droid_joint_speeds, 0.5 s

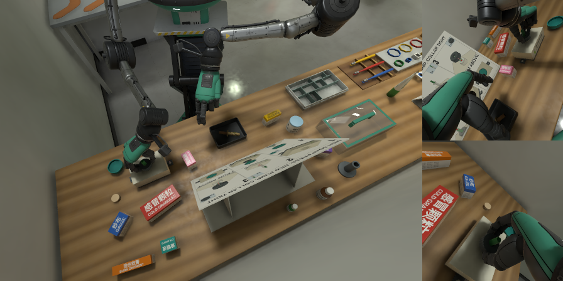R joints 29 10 -36 80 -15 -97 87, 524 -165 879, 2 -1 -100, 51 -86 1, 34, tips 15 21 124, 23 71 126, 6 70 125, -10 43 56, -22 42 51. L joints 65 46 -94 133 26 -80 82, 350 53 968, -1 1 -100, -98 19 2, 96, tips 15 13 123, 24 -106 124, 7 -106 125, -10 -40 66, -22 -39 59. Torso joints 377. Base. Camera 764 99 1517, -46 -4 -89, 0 100 -4

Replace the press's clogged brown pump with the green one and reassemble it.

[0.01, -0.02, 0.00, -0.03, -0.01, -0.02, 0.03, 0.78, -0.002, -0.035, 0.008, 0.003, 0.020, 0.004, 0.000, 0.017, 0.006, 0.000, 0.000, 0.000, 0.000, 0.000, 0.000, 0.00, 0.00, 0.00, 0.00, 0.00, 0.00, 0.00, 0.00, 0.000, 0.000, 0.000, 0.000, 0.000, 0.000, 0.000, 0.000, 0.000, 0.000, 0.000, 0.000, 0.000, 0.000, 0.000, 0.000, 0.000, 0.000, 0.000]
